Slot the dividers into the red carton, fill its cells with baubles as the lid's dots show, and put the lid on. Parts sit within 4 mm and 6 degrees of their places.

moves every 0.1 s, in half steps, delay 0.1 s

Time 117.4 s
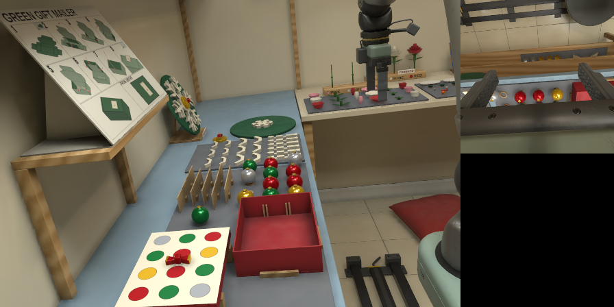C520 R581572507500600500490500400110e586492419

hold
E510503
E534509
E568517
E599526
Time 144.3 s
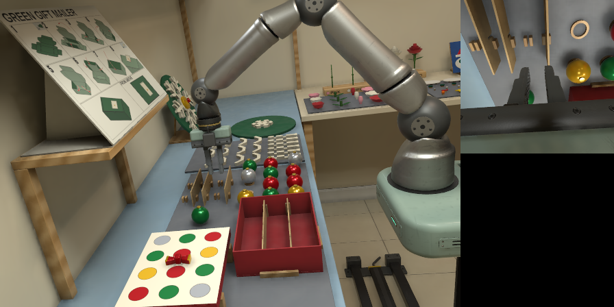C520 R466616521499599488600500490020e544514510

R452502599512500500500e460542522
R451500595510500500500
R453500591510500500500
R464502576510502500500
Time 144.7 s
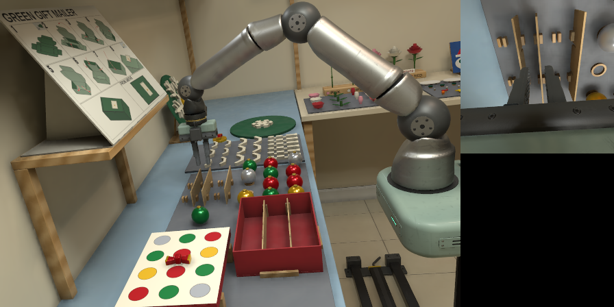C520 R456616542500600497600500490020e535524516

R475502552
R487500527504500501500
R494500511
hold
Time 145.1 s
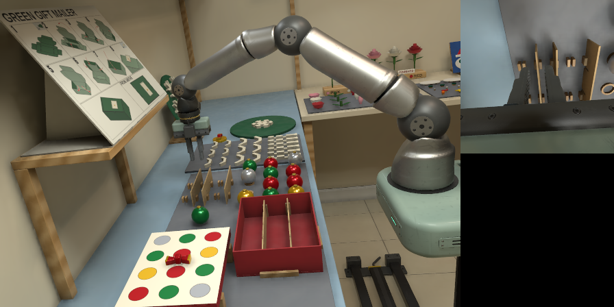C520 R452616550500600500599500490020e532529518

hold
hold
hold
R500500498
hold
R500500498
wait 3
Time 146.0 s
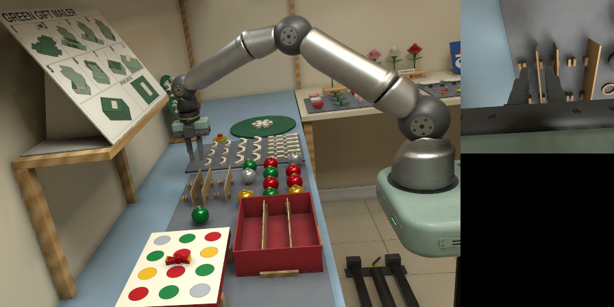C520 R452616549499600500599501490020e532529518

R500512500
R500528500
R500544500
R500552500
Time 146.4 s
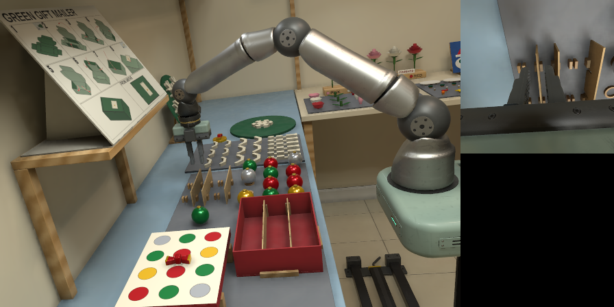C520 R452621549500600500599500490020e531530519

R500550500
R500542500
R500524500
hold
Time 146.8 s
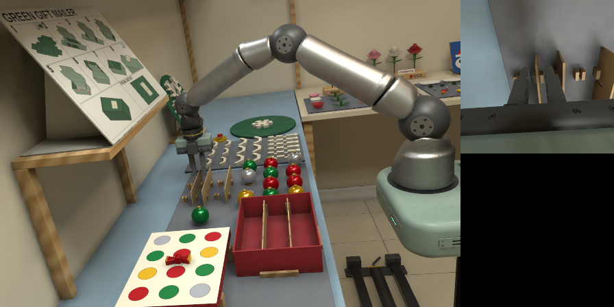C520 R452630549500600500599500490020e529534520

hold
R500500500500500500480
hold
hold
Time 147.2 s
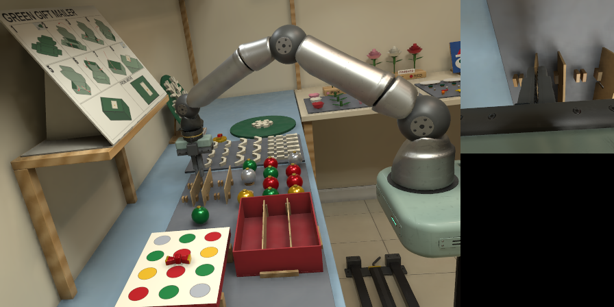C520 R452630549500600500599500490002e529534520

hold
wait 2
R500490500
R500478500
R500464500
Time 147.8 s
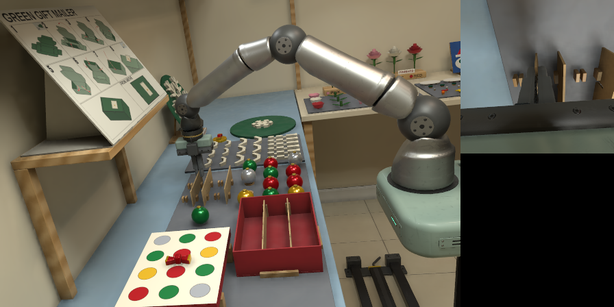C520 R452629549500600500599500490002e530533520

R500452500
R500430500500510498500
R502410498500520498500
R511408482500528500500
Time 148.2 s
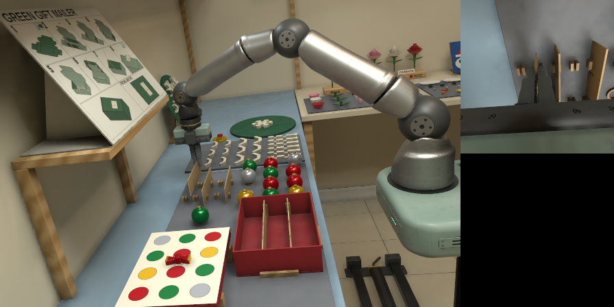C520 R452616549500600500599500485002e533528517

R521420463500532500500
R530444447500534500500
R538466433500536498500
R546478422500534498500
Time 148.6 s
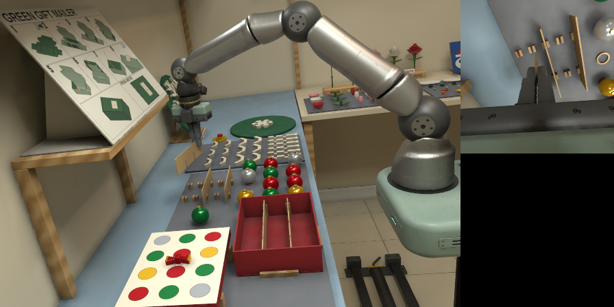C520 R457601540500600500592501461002e541516509

R550480413500534500500
R554480410500534500500
R553482408498534498500
R551484408498532498500
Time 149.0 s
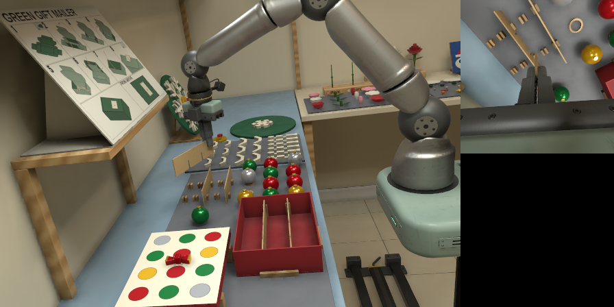C520 R468596521500600500579501438002e552505498

R551486408500532500500
R551488408500532500500
R552490410500532498500
R552492410500534498500
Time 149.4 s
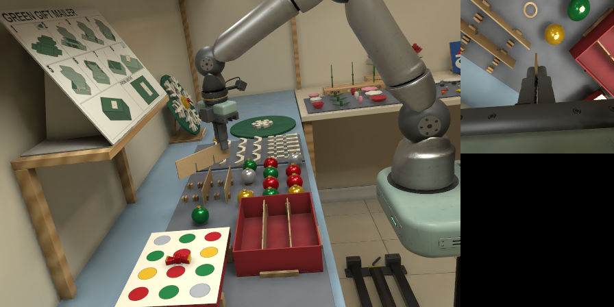C520 R480594501500600500561500421002e564498489

R551496408500534500500
R553498408498534500500
R553500408498534498500
R553500408500532498500
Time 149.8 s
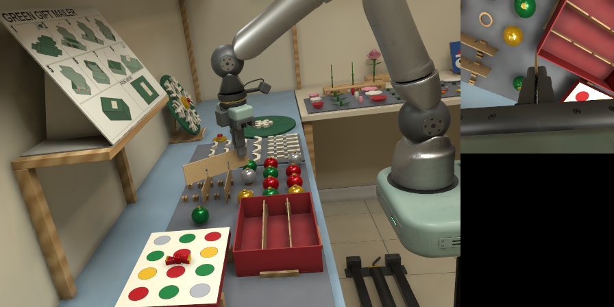C520 R491593481500600500539500408002e574494483

R551500408500532500500
R553498408500532500500
R553498408500532500500
R553500408498534500500
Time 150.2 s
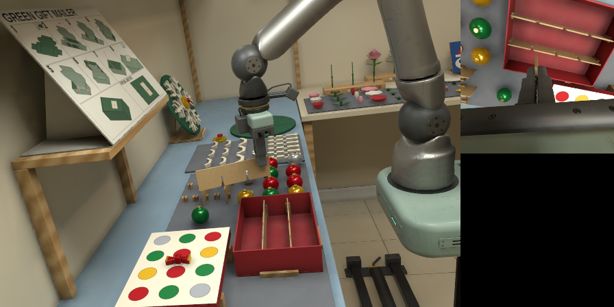C520 R503593460500600500515501401002e582492480

R551500408498534500500
R543504420500534498500
R538512433500534498500
R534536444498532500500
